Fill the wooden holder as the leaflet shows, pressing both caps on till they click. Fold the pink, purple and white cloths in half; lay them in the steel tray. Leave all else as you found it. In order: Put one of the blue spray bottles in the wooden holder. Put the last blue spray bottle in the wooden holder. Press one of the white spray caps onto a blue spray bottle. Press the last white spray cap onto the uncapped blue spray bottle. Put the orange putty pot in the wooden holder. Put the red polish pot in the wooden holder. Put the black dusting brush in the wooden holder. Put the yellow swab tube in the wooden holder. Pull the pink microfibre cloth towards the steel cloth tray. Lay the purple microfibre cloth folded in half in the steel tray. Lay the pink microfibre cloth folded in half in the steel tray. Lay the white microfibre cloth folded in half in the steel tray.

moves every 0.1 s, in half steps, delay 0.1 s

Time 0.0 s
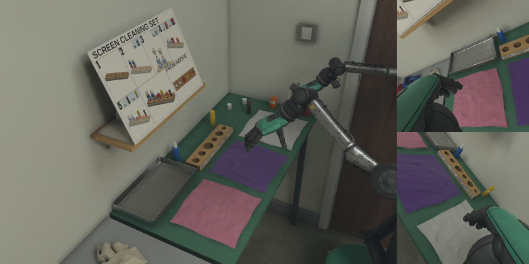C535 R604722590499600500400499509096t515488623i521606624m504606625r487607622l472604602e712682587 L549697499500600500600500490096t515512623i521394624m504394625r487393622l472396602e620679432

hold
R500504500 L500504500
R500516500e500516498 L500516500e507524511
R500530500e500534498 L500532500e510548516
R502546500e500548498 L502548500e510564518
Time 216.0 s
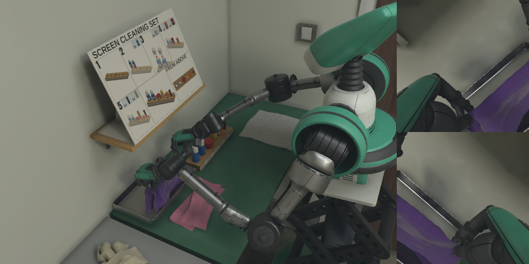C535 R473731532482598507409481537000t515539626i525552626m507552627r490543556l478541551e571686574 L450732491485598512578519440000t516462624i525450626m506445623r490457556l478458551e540719426

R506514490499500496500 L502512491497500497500
R501516494 L495516497
R493516497500500500500 L486516503502500501500
R488516501501500504500 L481512507503500503500
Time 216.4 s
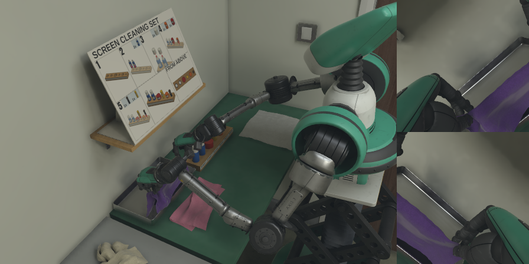C535 R474734531484599507409483537000t515539626i525552626m507552627r490543556l478541551e571687573 L450735490487599511578517439000t516462624i525450626m506445623r490457556l478458551e540719426

R481514507503500505500e496496491 L476508512503500505500
R476510512503500505500 L471506515503500505500
R471508517504500507500 L467506518505500505500
R471510517502500508500 L468508520505500505500
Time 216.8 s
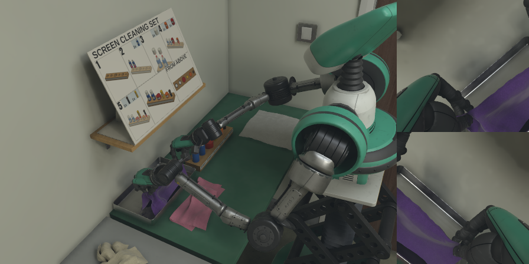C535 R469737532481598508409479537000t515539626i525552626m507552627r490543556l478541551e570687570 L444737492484598513577521440000t516462624i525450626m506445623r490457556l478458551e538719430

R473514517502500508500 L470512520505500505500
R475516516501500506500 L470516520504500507500
R477522516503500505500 L471520517504500507500
R477522514504500507500 L473520515503500505500
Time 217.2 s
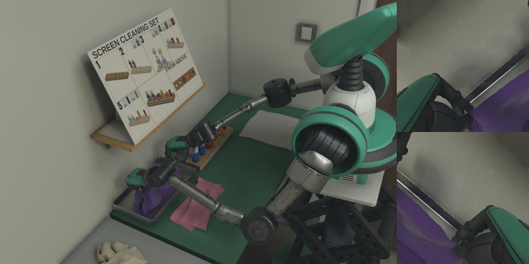C535 R464740536477597510410475536000t515539626i525552626m507552627r490543556l478541551e569688567 L437740496480597516576526441000t516462624i525450626m506445623r490457556l478458551e536718434

R478524513 L477524514503500505500
R480524511501500506500 L479526515
R482524512 L480528513503500503500
R486524510501500504500 L482526510503500503500
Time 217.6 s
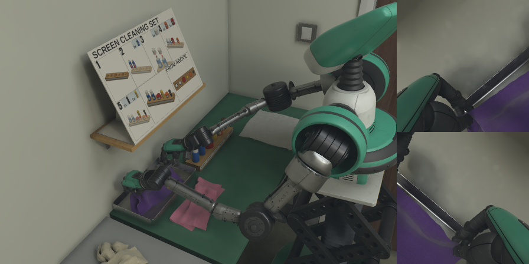C535 R459745538473596511411471536000t515539626i525552626m507552627r490543556l478541551e569690563 L432745499477596518575529441000t516462624i525450626m506445623r490457556l478458551e534718438

R488524509501500504500 L485526508503500503500
R491524506501500504500 L489524507
R493520506 L493524506502500501500
R493518504501500504500 L493520506
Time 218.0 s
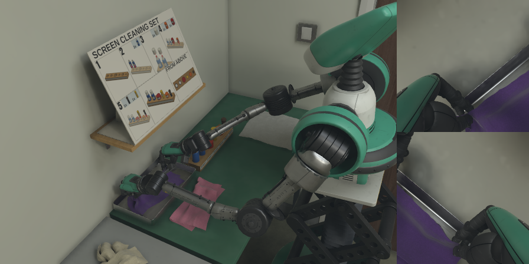C535 R456750540471595512412469535000t515539626i525552626m507552627r490543556l478541551e568691559 L429751501476595520575531441000t516462624i525450626m506445623r490457556l478458551e533718441

R494518501 L495518503500500502500
R497516503 L497516503501500504500
R499512502 L499516502
R500510500502500501500 L498512500
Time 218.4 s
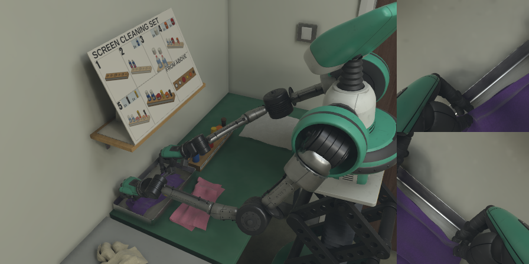C535 R455753541470595512412468535000t515539626i525552626m507552627r490543556l478541551e568692556 L428754502475595520574533442000t516462624i525450626m506445623r490457556l478458551e533718442

R500506500 L498506500
hold
hold
hold
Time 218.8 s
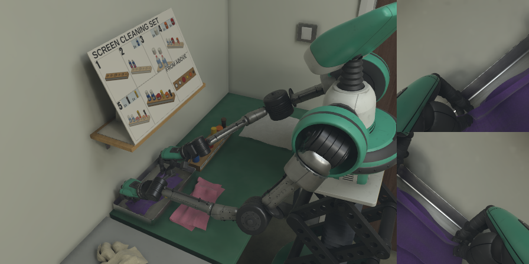C535 R455754541469594513412467535000t515539626i525552626m507552627r490543556l478541551e568693555 L428756502474594521574533442000t516462624i525450626m506445623r490457556l478458551e533718442

R501500498497500497500
R503502497496500493500
R503502497495500489500 L502498500500498498500
R503502497495500487500
R505502495492500485500 L500498500498500499500
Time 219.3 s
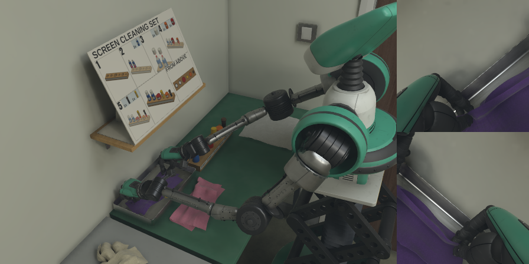C535 R456755540475596511411473536000t515539626i525552626m507552627r490543556l478541551e568691553 L428756502475595520575532442000t516462624i525450626m506445623r490457556l478458551e533718442

R505502495492500485500 L500498500498500499500
R505502495495500487500 L500498500498500499500
R505504497496500491500t502527489 Li495513494
R503504497t501519493i497493497m499493495r500499502l500500501 Lt501485495i497508497m500502499r500501502l500501501
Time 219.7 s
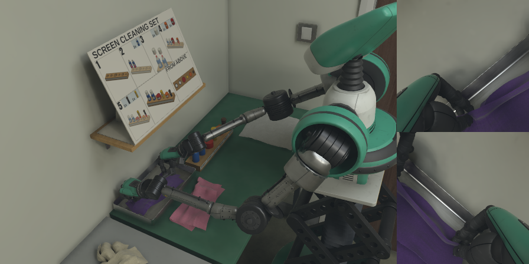C535 R457755539483598507409482537000t515539626i525552626m507552627r490543556l478541551e567690550 L428756502476595519575531442000t516462624i525450626m506445623r490457556l478458551e533718443

Rt500504497i498503499m499503498r500499504l500499503 Lt500498498i499496499m500496500r500501503l501502505
Rt500493498i499512500m499511499r500498508l501498507 Lt499507500i500487501m500492502r500502508l500501506
Rt500490499i499511499m499511500l500499504 Lt499509500i500484500m500492502r500501505l501502507
Ri499510499m500510500 Lt499509501i500490499
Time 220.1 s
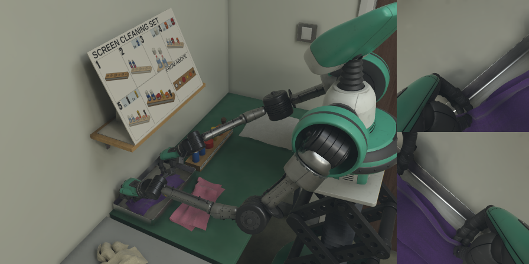C535 R457756539485599505408484537006t515538624i524558626m506558625r490541562l479540556e567690549 L428756502476595519575531442008t515464623i524442626m506439624r490459561l478460556e533718443

Rt500492500i500503499m500504500r500500502l500500502 Lt500504501i500498499m500498501r500500502
Rt500494500m501500500r500500502 Ll500500501
Rt500495500m500499500 Lm500501500r500500502
Ri500499501m500499500l500500501 Lr500500502
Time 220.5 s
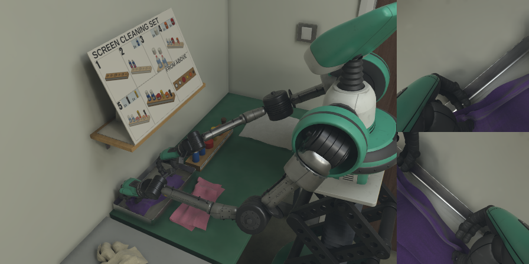C535 R457756539485599505408484537020t515529623i524564625m506564625r490540565l478540558e567690549 L428756502476595519575531442019t515470625i524436625m506436626r490459564l479461559e533718443

Rt499497501
hold
Rl501500501
Rt500498501
Rt500499501
L500498500t500499500i500501500m500501500
Rt500499501 L500492500500500498500
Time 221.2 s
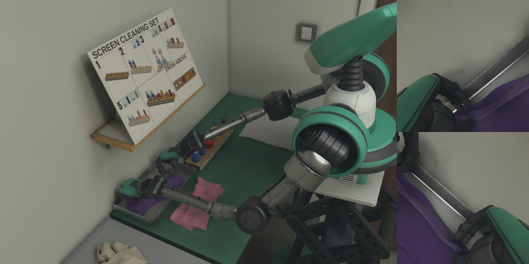C535 R457756539485599505408484537019t515529624i524563626m506564625r490540566l479540560e567690549 L428756502476595519575531442018t515470625i524437625m506437626r490459566l479461559e533718443

R500502502500498500500t500499501 L500484500497500497500
R500500502 L500480502495502495500
R502500501502496500500t500499501 L503480503495504495500
R502500501502496500500t499500500 L505486505494504493500
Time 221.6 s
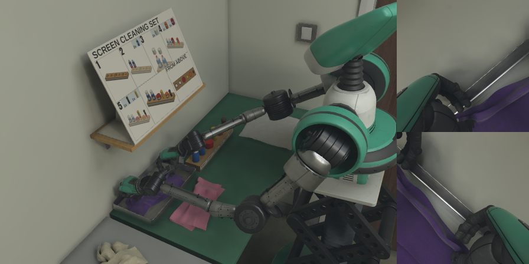C535 R457755539485599505408485536019t515529625i524563626m506564625r490540566l479540560e567690550 L428753502478596517575528440017t515469625i524437625m506438626r490459566l479461559e532717443

R502500501500494500500 L510492506492506492500
R502500501500494500500 L514498509491508490500
R502498501500494500500 L517500512491508490500
R502498501500494500500 L515504511491506490500
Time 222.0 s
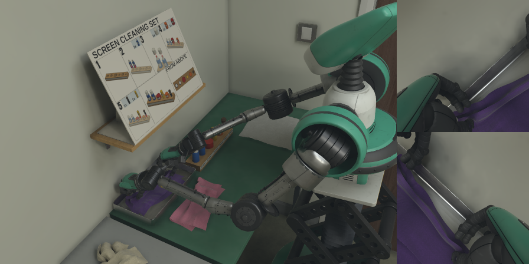C535 R458755539486599505406485532019t515530625i524563626m506564625r490540566l479540560e567690553 L431752504486598512574519435017t515469625i524437625m506438626r490459566l479461559e529714444

R502498501500494500500 L510506508492506492500
Rt500500499 L507512504494504493500
R501500498500496498500 L505518503497502495500
R504500499t500501500 L502520501497500497500
